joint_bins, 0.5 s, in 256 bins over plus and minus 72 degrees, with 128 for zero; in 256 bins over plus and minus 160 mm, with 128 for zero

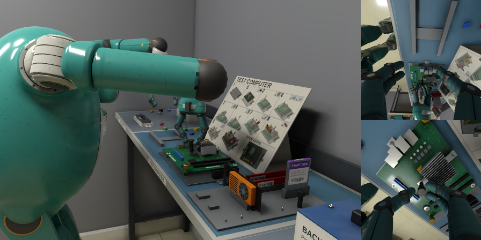R joints 86 44 -68 106 -95 92 -60, 424 -72 928, 1 -1 -100, 75 -67 1, 21, tips 0 -20 146, 12 18 147, -12 18 146. L joints 80 76 -58 117 -72 74 58, 407 166 1013, 0 -38 -93, 100 0 0, 68, tips 0 43 145, 12 -42 147, -12 -42 147. Torso joints 475. Base. Camera 45 -966 1223, 35 91 -23, 94 -35 2

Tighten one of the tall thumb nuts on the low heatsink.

130 130 125 130 129 126 26 43 128 128 128 128 128 128 128 128 128 128 128 128 128 128 128 128 138 128 128 128 128 128 128 128 128 128 128 128 128 128
